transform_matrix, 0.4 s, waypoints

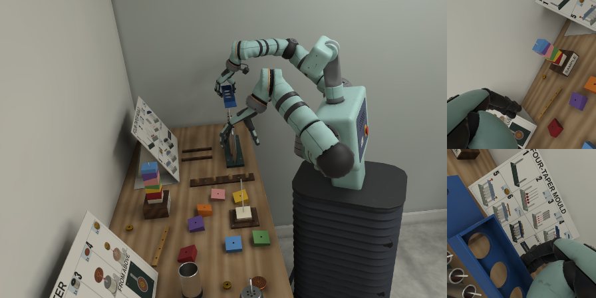R 525 -80 1179, -1 -30 -95, 86 48 -16, 43, tips 12 11 105, 20 67 105, 5 66 105. L 247 421 1222, -9 19 -98, -93 -37 1, 81, tips 13 10 103, 18 -89 104, 3 -90 105. Base. Camera -176 1335 1748, 41 -78 -47, -90 -42 -9
right matrix: -0.504 0.863 -0.014 0.525 0.826 0.478 -0.300 -0.080 -0.252 -0.163 -0.954 1.179; gripper: 0.043; thumb: 0.012 0.011 0.105; index: 0.020 0.067 0.105; middle: 0.005 0.066 0.105
left matrix: 0.357 -0.930 -0.087 0.247 -0.909 -0.368 0.195 0.421 -0.213 0.010 -0.977 1.222; gripper: 0.081; thumb: 0.013 0.010 0.103; index: 0.018 -0.089 0.104; middle: 0.003 -0.090 0.105
base: 0.000 0.000 0.000

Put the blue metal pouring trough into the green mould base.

right matrix: -0.505 0.863 -0.014 0.525 0.826 0.477 -0.301 -0.081 -0.253 -0.164 -0.954 1.122; gripper: 0.028; thumb: 0.014 0.042 0.097; index: 0.019 0.051 0.102; middle: 0.004 0.050 0.101
left matrix: 0.357 -0.930 -0.087 0.247 -0.909 -0.367 0.195 0.421 -0.214 0.010 -0.977 1.222
